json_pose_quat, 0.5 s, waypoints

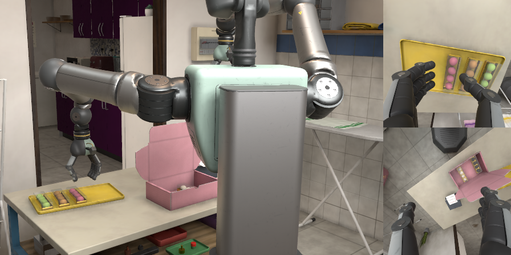R 538 -73 1303, 0 0 -100, 0 100 0, 126, tips 0 -75 145, 23 74 147, 0 74 147, -23 74 147. L 536 468 955, -1 -1 -100, -43 90 0, 48, tips 0 34 145, 23 -32 147, 0 -32 147, -23 -32 147. Base. Camera -1096 357 1484, 96 -18 -21, -18 -98 1
{"right": {"position": [0.538, -0.073, 1.303], "rotation": [0.001, 0.000, -1.000, 0.001], "gripper": 0.126, "thumb": [0.000, -0.075, 0.145], "index": [0.023, 0.074, 0.147], "middle": [0.000, 0.074, 0.147], "ring": [-0.023, 0.074, 0.147]}, "left": {"position": [0.536, 0.468, 0.955], "rotation": [0.007, 0.220, -0.976, 0.002], "gripper": 0.048, "thumb": [0.000, 0.034, 0.145], "index": [0.023, -0.032, 0.147], "middle": [0.000, -0.032, 0.147], "ring": [-0.023, -0.032, 0.147]}, "base": [0.000, 0.000, 0.000]}

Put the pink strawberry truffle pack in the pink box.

{"left": {"position": [0.567, 0.501, 0.928], "rotation": [0.005, 0.216, -0.976, -0.003], "gripper": 0.049}}
